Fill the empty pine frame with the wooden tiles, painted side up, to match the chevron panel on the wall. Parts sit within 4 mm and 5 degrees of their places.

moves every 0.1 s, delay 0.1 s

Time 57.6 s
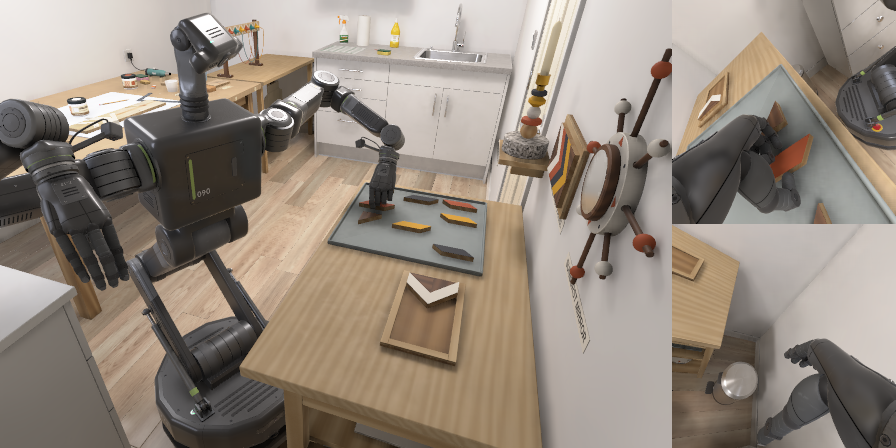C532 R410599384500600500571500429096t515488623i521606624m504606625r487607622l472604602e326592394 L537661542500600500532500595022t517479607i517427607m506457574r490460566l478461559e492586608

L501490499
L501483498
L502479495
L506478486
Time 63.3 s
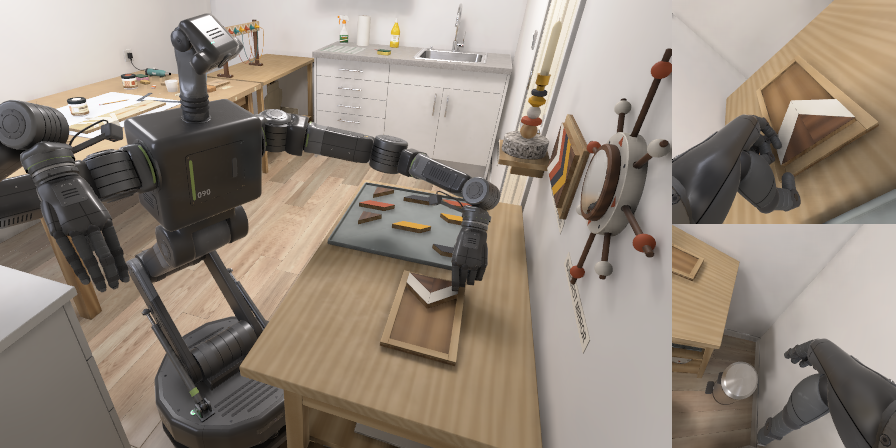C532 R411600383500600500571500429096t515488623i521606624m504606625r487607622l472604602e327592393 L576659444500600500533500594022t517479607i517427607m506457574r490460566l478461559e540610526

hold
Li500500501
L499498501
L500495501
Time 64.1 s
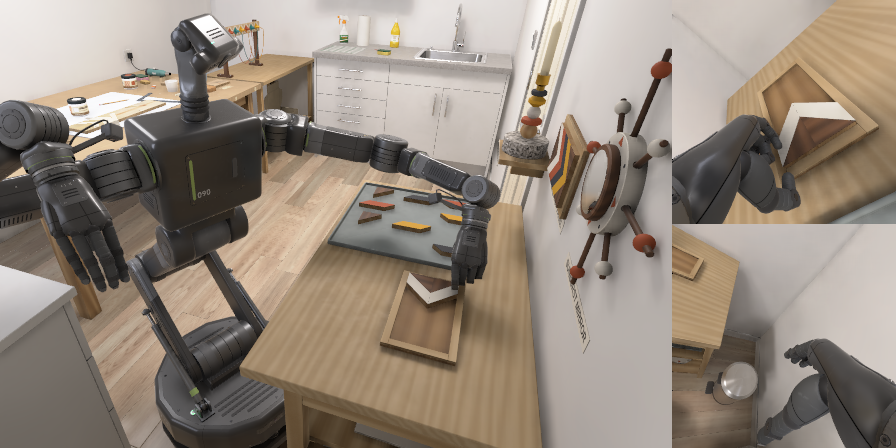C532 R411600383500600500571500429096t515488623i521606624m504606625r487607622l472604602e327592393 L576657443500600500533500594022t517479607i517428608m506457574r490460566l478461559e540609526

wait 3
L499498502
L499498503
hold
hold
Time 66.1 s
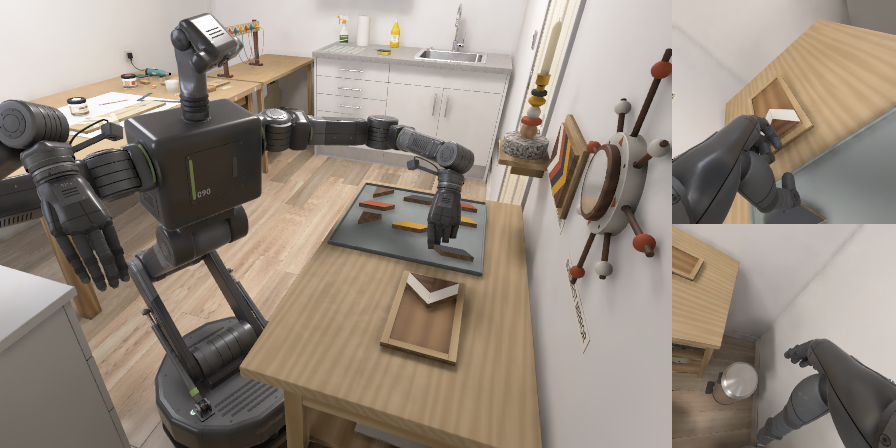C532 R411599384500600500571500429096t515488623i521606624m504606625r487607622l472604602e326592394 L563647475500600499533500594022t517479607i517428608m506457574r490460566l478461559e535603566

L477499565
L477499564
L477500565
L477500565
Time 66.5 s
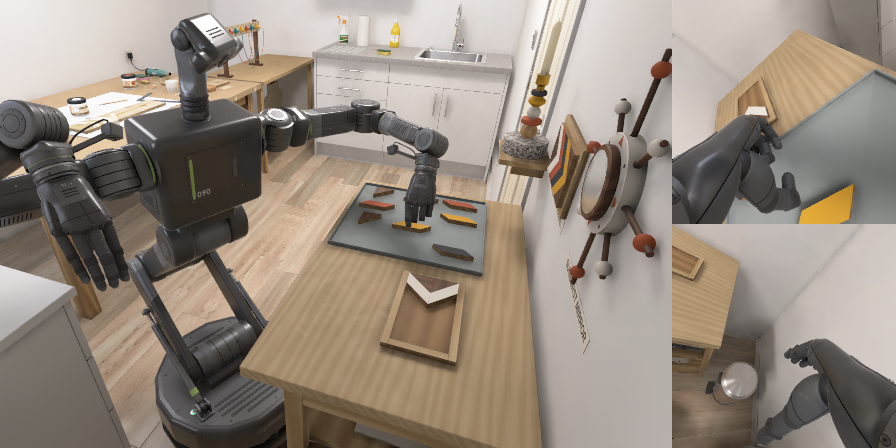C532 R411600384500600500571500429096t515488623i521606624m504606625r487607622l472604602e326592394 L553647501500600499533500594022t517479607i517428608m506457574r490460566l478461559e520596589

L477500564e453481545
L477500564e450482540
L478504561
L481509556
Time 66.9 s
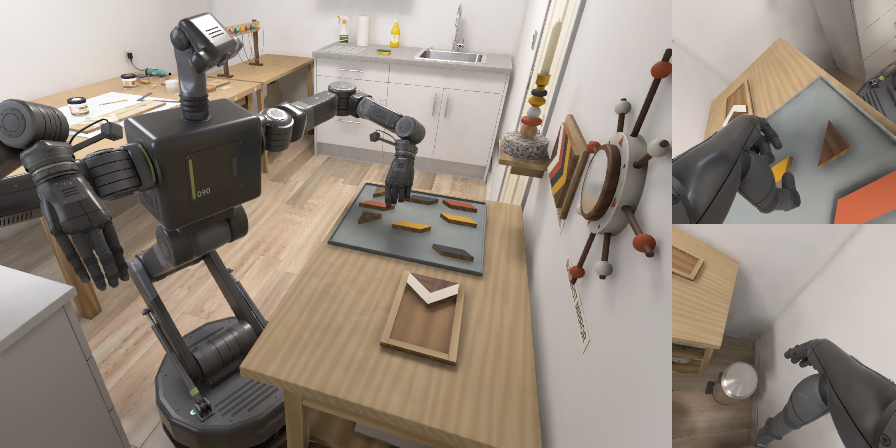C532 R410599384500600500571500429096t515488623i521606624m504606625r487607622l472604602e327592393 L543647526500600499533501594022t517479607i517428608m506457574r490460566l478461559e500589605

L485515544
L490520529501499500500
L495523514
L499522505
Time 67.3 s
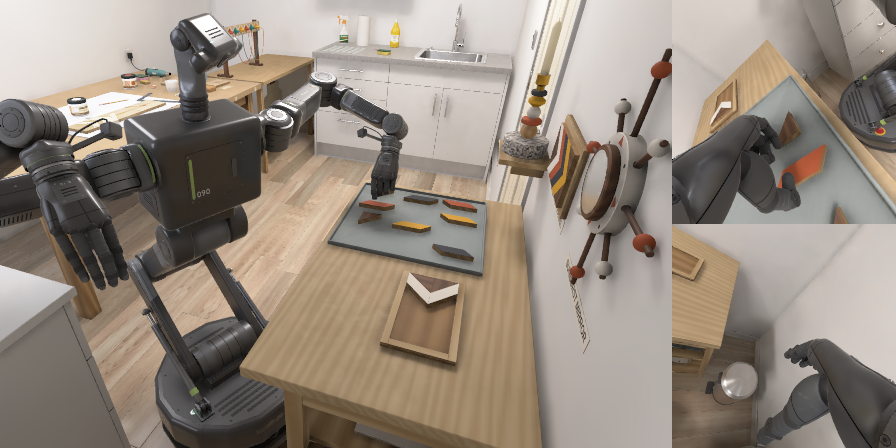C532 R410599384500600500571500429096t515488623i521606624m504606625r487607622l472604602e327592393 L536654542500600500532500595022t517479607i517428608m506457574r490460566l478461559e490586609

L501518500
L501513499
L500507499
hold
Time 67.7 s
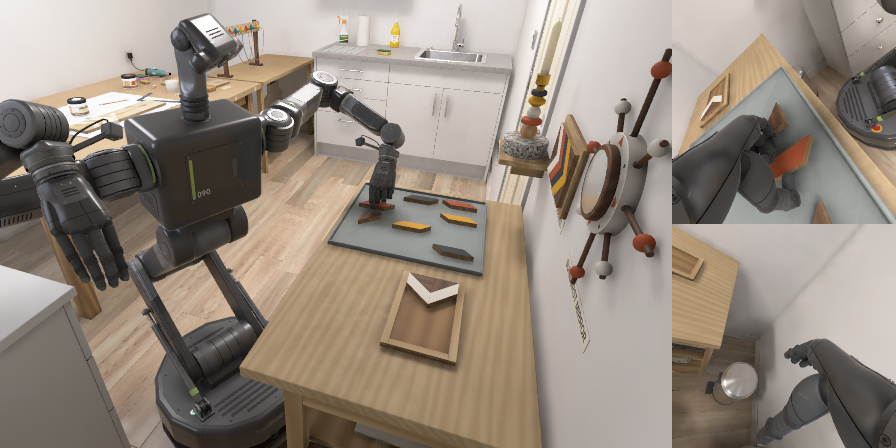C532 R410599384500600500571500429096t515488623i521606624m504606625r487607622l472604602e327592393 L536660542500600500532500595022t517479607i517428608m506457574r490460566l478461559e491586609

hold
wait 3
L501499498
L501499497
hold
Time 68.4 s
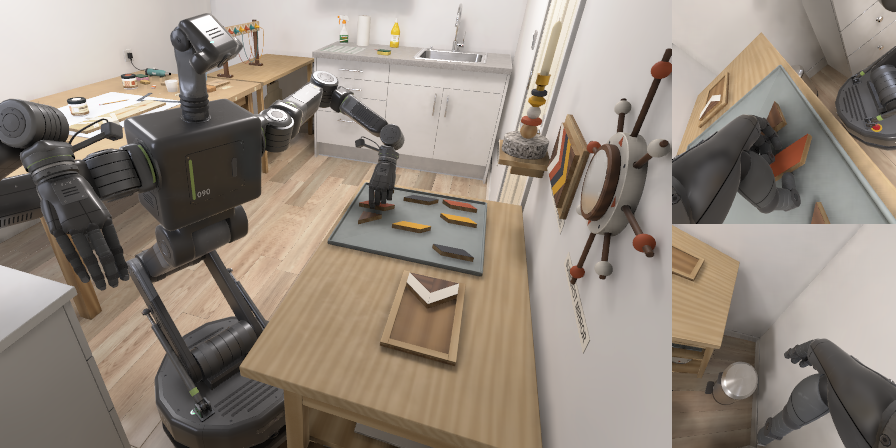C532 R410599384500600500571500429096t515488623i521606624m504606625r487607622l472604602e327592393 L536661542500600500532500595022t517479607i517428608m506457574r490460566l478461559e492586608

L501500499
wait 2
Lt501495500i501505500
hold
Li500505500
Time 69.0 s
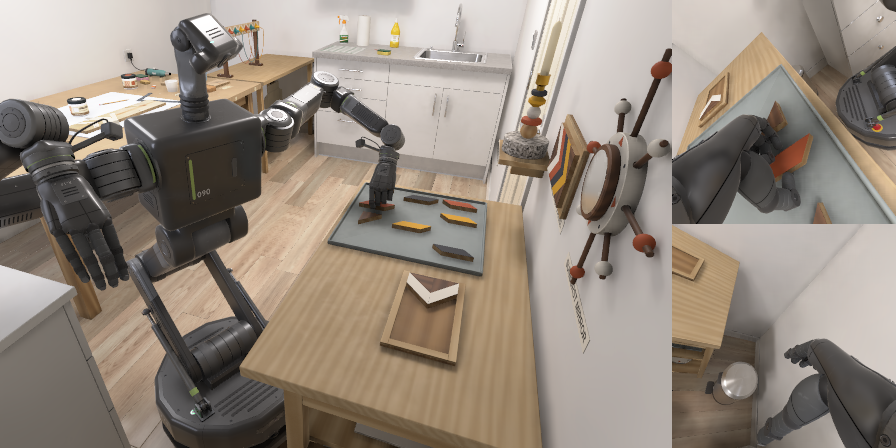C532 R410599384500600500571500429096t515488623i521606624m504606625r487607622l472604602e327592393 L537661542500600500532500595018t517476607i517430608m506457574r490460566l478461559e492586608

Lt500498500i500505500
Li501505500
Li501503500
Li500502499
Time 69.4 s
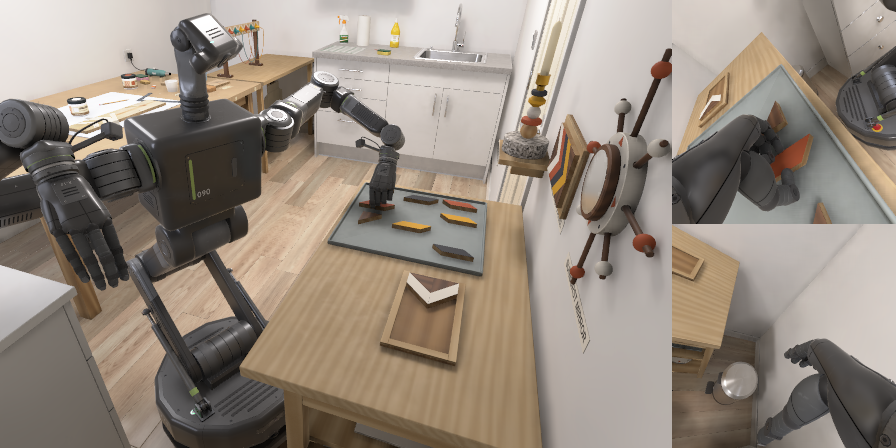C532 R410599384500600500571500429096t515488623i521606624m504606625r487607622l472604602e327592393 L537661542500600500532500595013t517474607i518435608m506457574r490460566l478461559e492586608

Lt500498499i500503498m500500497r500500497l500500498
L501498499t500498498l501500497
L501495499t500496498i501506498m500500497r500500497
L500490499t500495498m500500497r500500497l501499498
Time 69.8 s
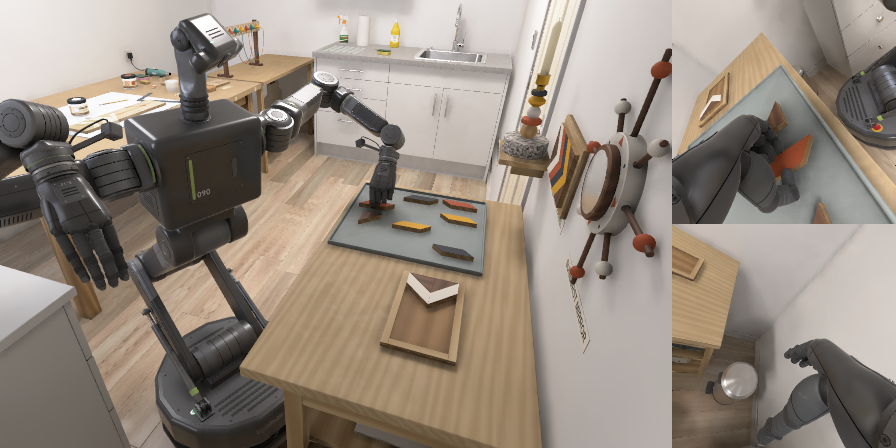C532 R410599384500600500571500429096t515488623i521606624m504606625r487607622l472604602e327592393 L537660542500600500532500595013t518474606i517435608m506456571r490460563l479461556e492586608

L500484497m500500497r500500497l500500498
L502481491500499500500m500500497r500500497l500500498
L504481480500497501500i501507497m500500497r500500497l500500498
L506485466500494501500
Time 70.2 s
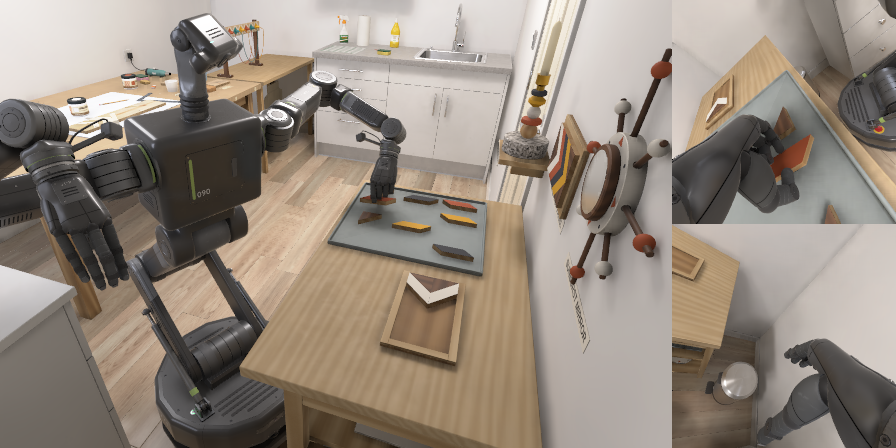C532 R410599384500600500571500429096t515488623i521606624m504606625r487607622l472604602e327592393 L537653539500600500531500595013t518473607i517435609m506456567r490460559l479460554e492586608

L508491451500491501500m500500497r500499498l500499498
L510496442500489500500
L510498437500489500500
L510498436500488500500m500499498r499499499l500499499
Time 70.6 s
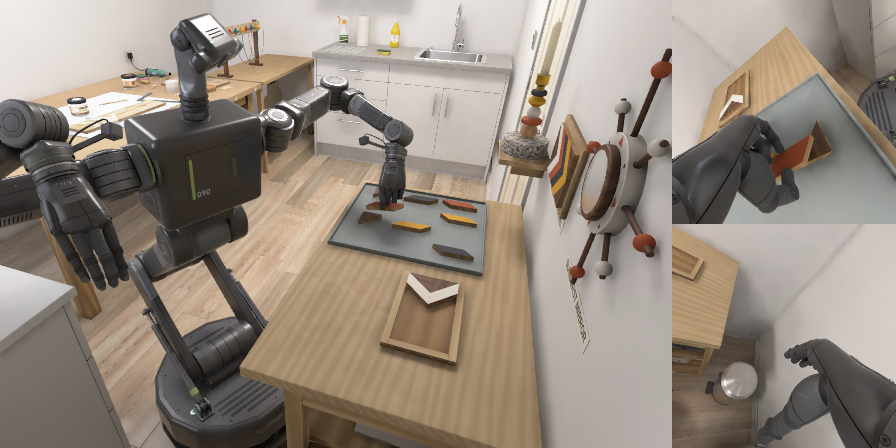C532 R410599384500600500571500429096t515488623i521606624m504606625r487607622l472604602e327592393 L542651518499600500518500598013t518473607i517435609m506456564r490459557l478459552e505589602

L511499435500488500500
L511500435500488500500
L511500435500488501500r500499499
L511499436500488500500
